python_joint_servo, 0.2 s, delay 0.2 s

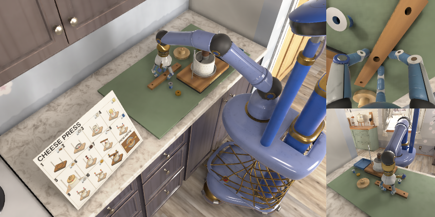R joints -35 45 -30 77 23 65 3, 588 164 28, 0 0 -100, 100 0 0, 47, tips 0 -37 146, 24 15 145, -24 15 145. Torso joints 506. Base. Camera -229 1039 1231, 43 -45 -78, -74 -68 -1
arm.servo_j([-0.613, 0.780, -0.522, 1.340, 0.405, 1.127, 0.046])
arm.gripper.move(0.047)
arm.move_thumb(0.000, -0.037, 0.146)
arm.move_index(0.024, 0.015, 0.145)
arm.move_middle(-0.024, 0.015, 0.145)
torso.move(0.506)
base.move(0.000, 0.000, 0.000)

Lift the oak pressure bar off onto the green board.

arm.servo_j([-0.614, 0.772, -0.524, 1.335, 0.401, 1.137, 0.049])
arm.gripper.move(0.068)
arm.move_thumb(0.000, -0.045, 0.146)
arm.move_index(0.034, 0.020, 0.146)
arm.move_middle(-0.034, 0.020, 0.146)
